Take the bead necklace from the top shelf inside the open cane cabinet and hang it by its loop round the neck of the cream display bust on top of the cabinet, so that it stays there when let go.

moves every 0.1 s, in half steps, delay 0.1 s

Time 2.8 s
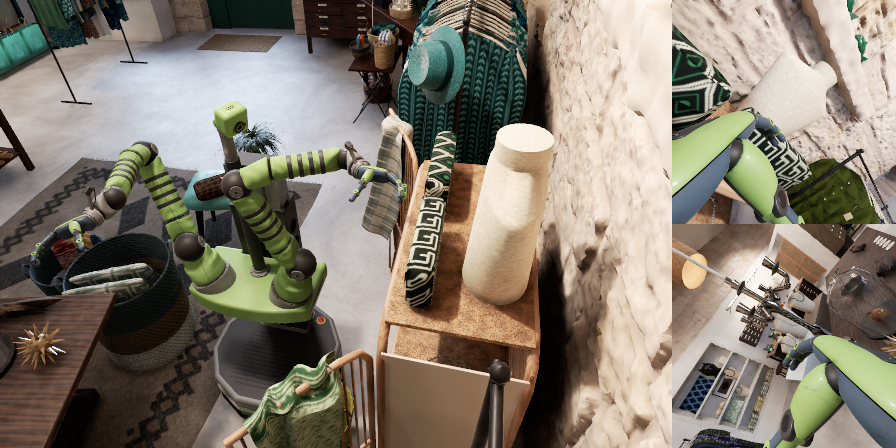C541 R287715490516501401403517484118t515472641i523610644m506610644e295730642 L511706523489504401401508512118t515527641i523390644m506390644e400721569

hold
R500504500 L501504498
R500514500e500514500 L501514498e500514500
R500530500e500532500 L501530498e500532500
R503546499e500548500 L502546501e500548500
R503560499e500554500 L502560501e499554502
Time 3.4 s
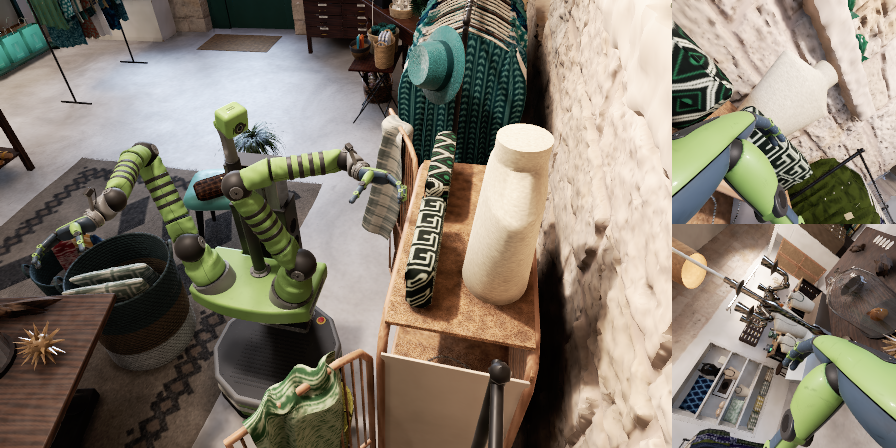C541 R287717490516501401403517484118t515472641i523610644m506610644e295732642 L511708523489504401401508512118t515527641i523390644m506390644e400723569

R503564499e502554501 L502566501e498554503
R500558500e502554501 L501560498e499554502
R500556500e500554500 L501558498e500554500
R501554498e500554500 L501554498e500554500
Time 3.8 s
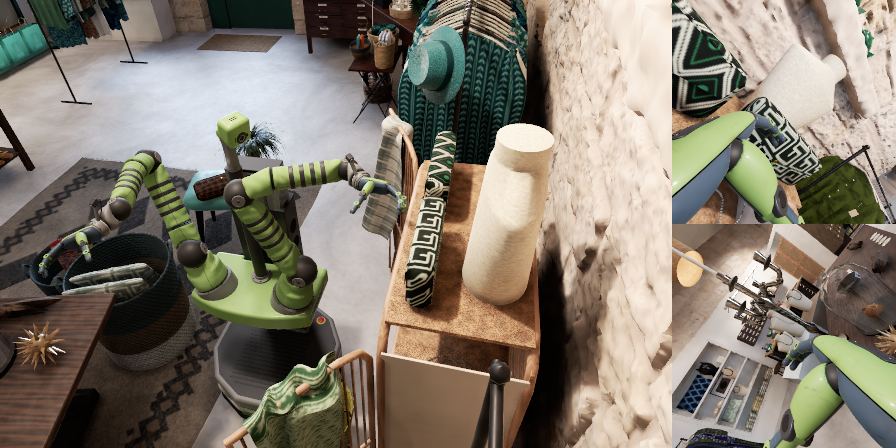C541 R287728490516501401403517484118t515472641i523610644m506610644e295741642 L511718523489504401401508511118t515527641i523390644m506390644e400732569

R501552498e500554500 L500554500e500554500
R501552498e500554500 L500554500e500554500
R502552501e500554500 L502552501e500554500
R502552501e500554500 L503552499e500554500
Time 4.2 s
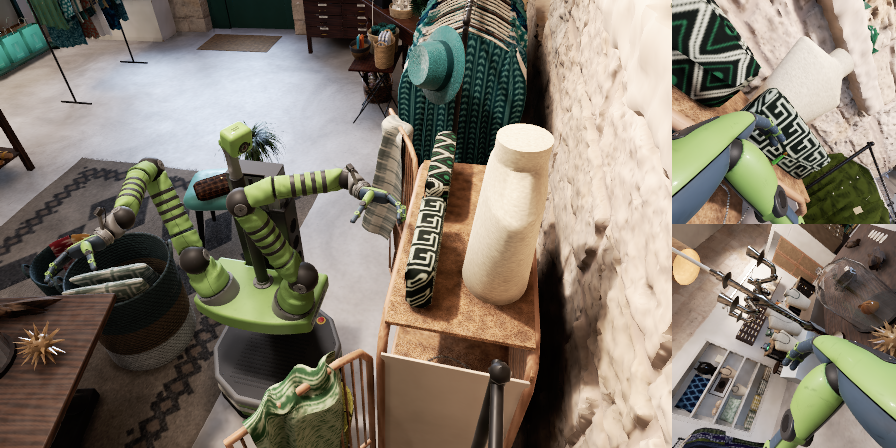C541 R287737490516501401403517484118t515472641i523610644m506610644e295750642 L511728523489504401401508512118t515527641i523390644m506390644e399741569

R502552501e500554500 L503552499e500554500
R501546498e499554497 L501546498e501554498
R501534498e499546497 L500534500e502546497
hold
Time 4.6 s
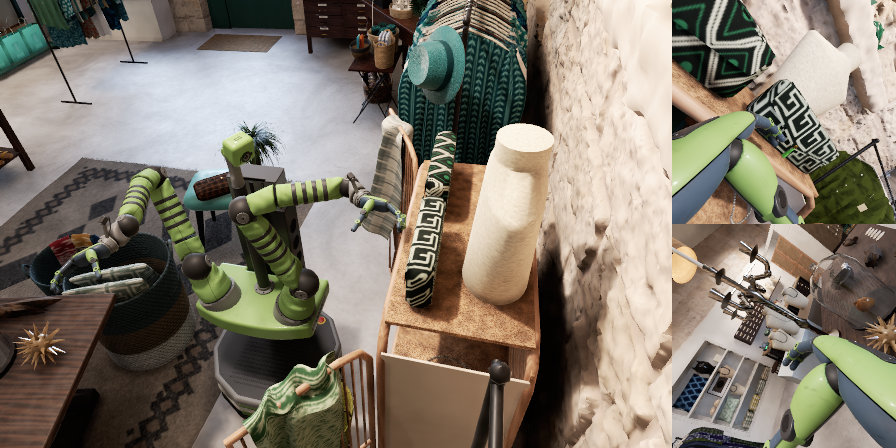C541 R287745490516501401403517484118t515472641i523610644m506610644e295759642 L511736523489504401401508511118t515527641i523390644m506390644e400750569

hold
hold
hold
L481512489505500491500t500497501i500504500m500504500
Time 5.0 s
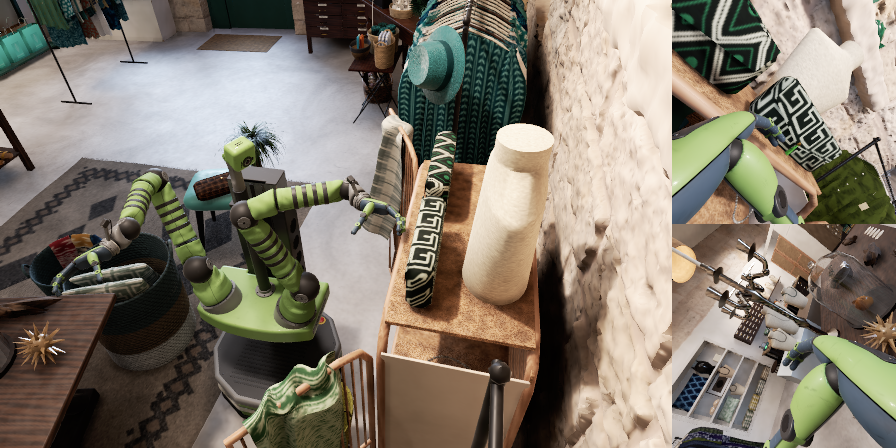C541 R287747490516501401403517484118t515472641i523610644m506610644e295762642 L511738523489504401401508512118t515527641i523390644m506390644e400753568

L457524478510500483500t500491502i500509500m500509500
L436540463518502473500t500490502i500512500m500512500
L427554451523504467500t500491503i500512500m500512500e433540489
L433568441527506465500t500490501i500512500m500512500e436538487
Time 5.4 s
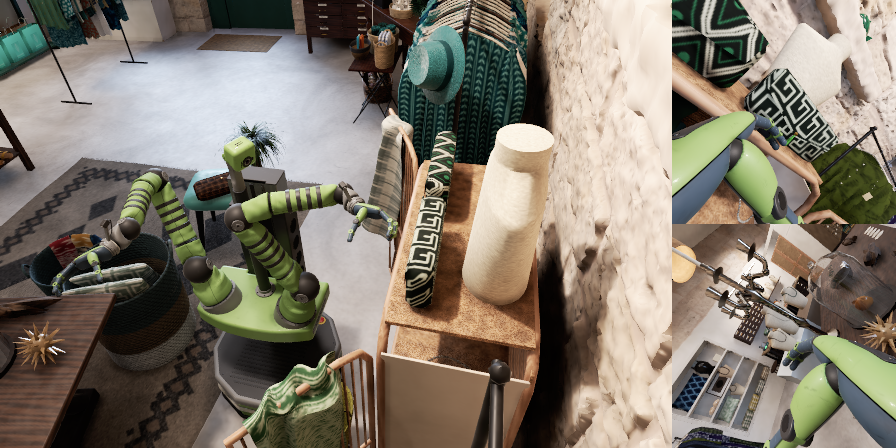C541 R287748490516501401403517484118t515472641i523610644m506610644e295762642 L504743519489512401402517513103t515518643i523401644m506400644e394756568

L442578432530506464500t500490500i500512500m500512500e447534484
L458586428532506465500t500494499i500512500m500512500e461524484
L472592424534506464500t500496499i500512500m500512500e474516485
L487596421535508467500t500498497i500512500m500512500e489506482
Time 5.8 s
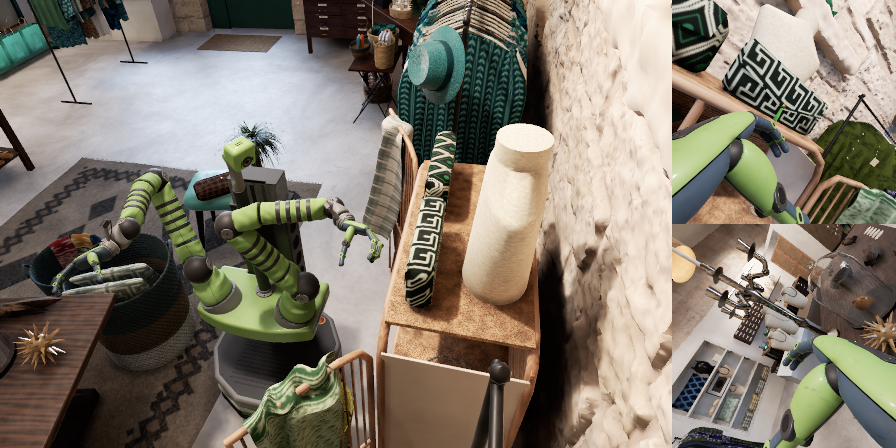C541 R287748490516501401403517484118t515472641i523610644m506610644e295762641 L495757508491530405408534520081t515511646i523416644m506416644e385762566

L500598419537508468500t500492499i500512500m500512500e503498479
L514602418537508471500t500490502i500505500m500505500e519488471
L526602418537508471500t500488502i500505500m500505500e532478468
L540602419536508472500t500488502e547470462
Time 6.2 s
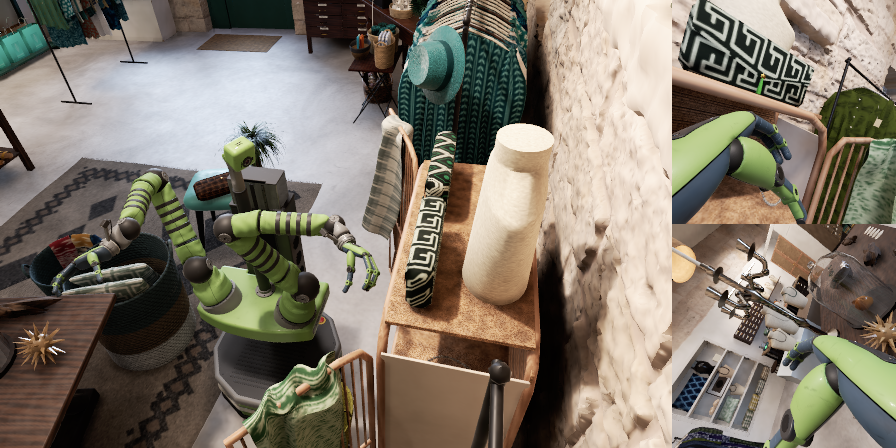C541 R287748490516501401403517484118t515472641i523610644m506610644e295762642 L495774495494551414417545532059t515501645i523428644m506428644e384762562

L552598421536508472500t500488501e561464459
L566594425534506473500t500492501i499506498m500504499e578460452
L576588428533508475500t500499500i500500499m500501500e591456450
L589582433532508477500t500497501i500501500m500501500e607456450
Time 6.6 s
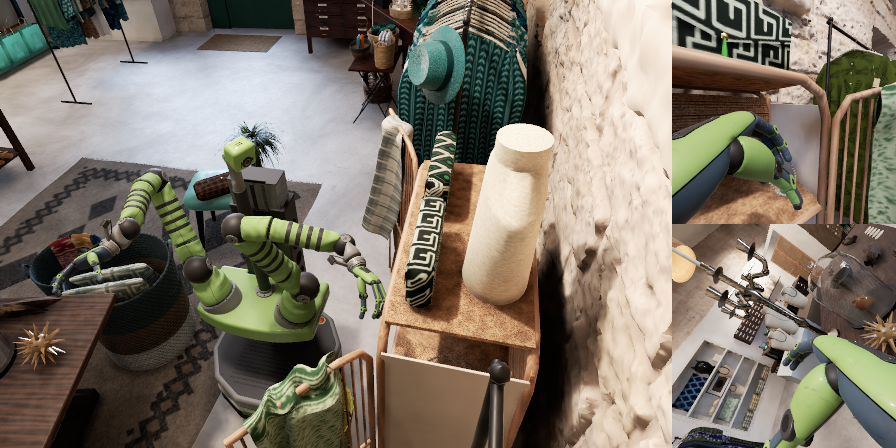C541 R287748490516501401403517484118t515472641i523610644m506610644e295762642 L504792483500568427426550546041t515489646i523433643m506432643e394757556

L598576438530508480500t500499500i501497501m500498500e619458453
L609566447527508481500e637458475
L616558454526510483500m500499500e649462493
L625548463523512483500e656470497
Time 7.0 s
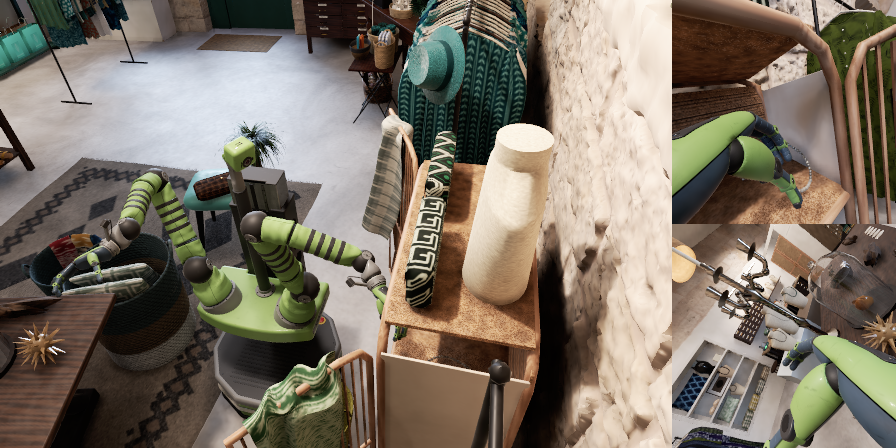C541 R287748490516501401403517484118t515472641i523610644m506610644e295762642 L520805473505579440435549558042t515488646i523431643m506430643e413749548

L631538469522512485500e657482491
L635528478519512488500e659490501
L635520485518512489500e658498510
L621512493514512492500e639506511
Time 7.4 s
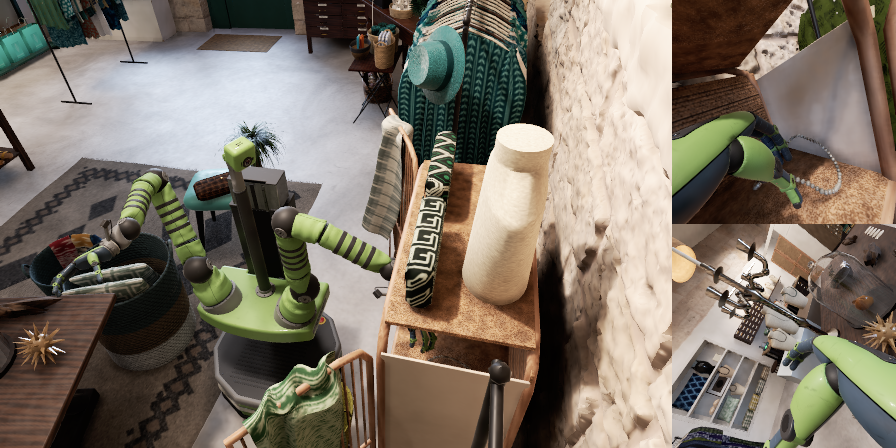C541 R287748490516501401403517484118t515472641i523610644m506610644e295762642 L542812469508586450443545569042t515488646i523431643m506430643e440745547

L600506498510512494500e610512505
L564500500
hold
hold
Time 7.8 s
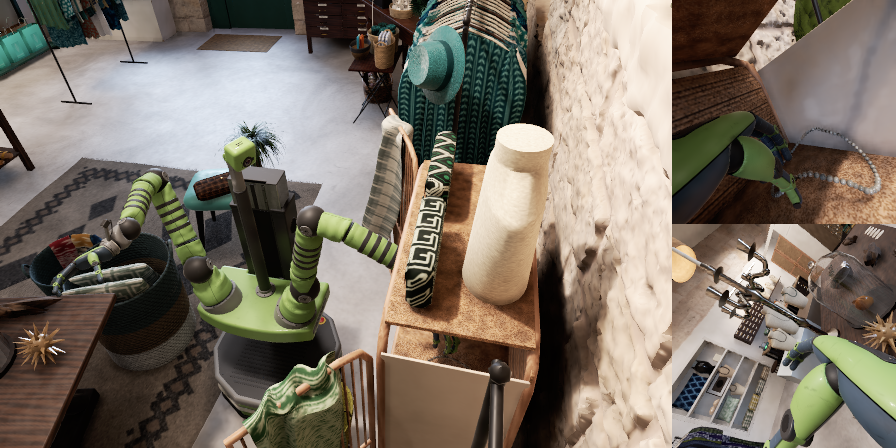C541 R287748490516501401403517484118t515472641i523610644m506610644e295762642 L558813468507589455449542575042t515488646i523431643m506430643e460746548

L502498501
hold
hold
L503518490500502500500t499495500i500504500m500505500
L505536482500504500500
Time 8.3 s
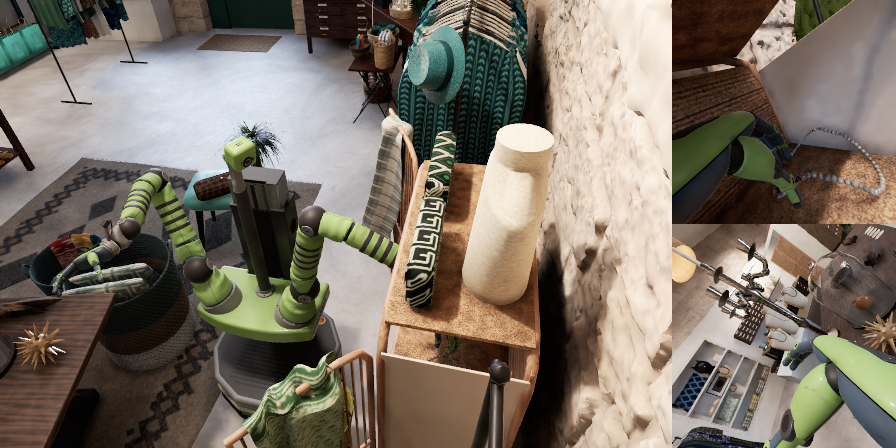C541 R287748490516501401403517484118t515472641i523610644m506610644e295762641 L559813468507589454449543575042t515488646i523431643m506431643e461747548

L507548476t500495500i500505500m500505500
L507548476t500495500i500504500m500505500
L503534483t500495500i500504500m500505500
Lt500495500i500505500m500505500
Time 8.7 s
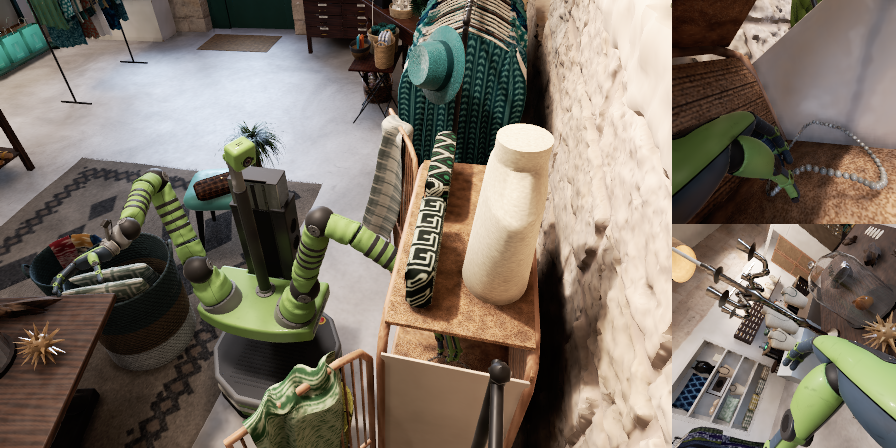C541 R287748490516501401403517484118t515472641i523610644m506610644e295762642 L560821464506589454451542576028t515480647i523437644m506438643e467748549

Lt500495500i500505500m500505500
Lt500501500i500505500m500505500
Lt500501500i500505500m500505500
Lt500502500i500505500m500505500
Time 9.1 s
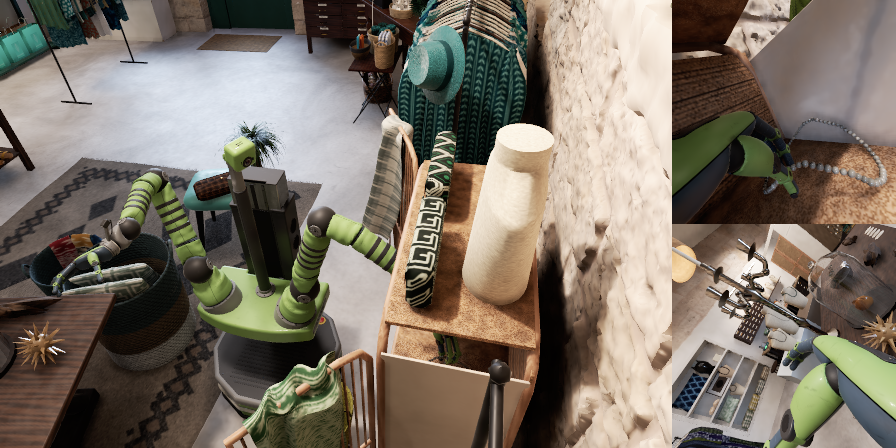C541 R287748490516501401403517484118t515472641i523610644m506610644e295762642 L560822464506589454451543576019t515477647i524443644m506444644e468748549

Li500505500m500505500
Li500505500m500505500
Li500505500m500505500
Li500505500m500499500
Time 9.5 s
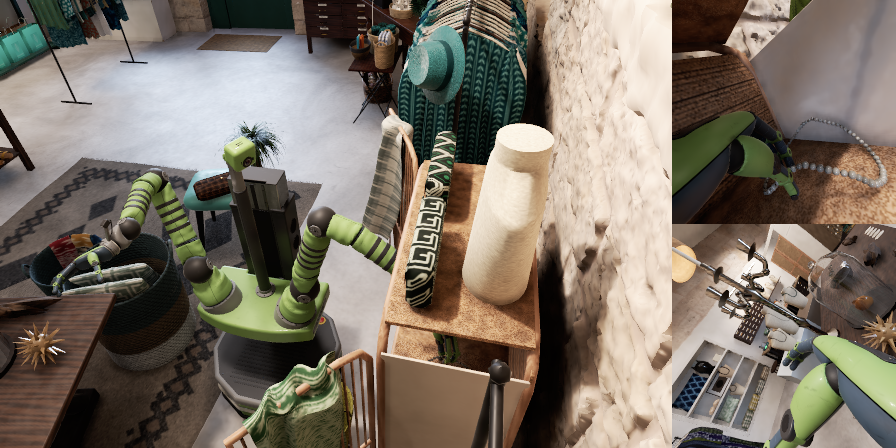C541 R287748490516501401403517484118t515472641i523610644m506610644e295762642 L560822464506589454451543576014t515478647i524449644m506450644e468748549

Li500505500
Lt501485500i498507496m500505497
Lt502468498i496514492m500512495
Lt503456494i495519488m499516493
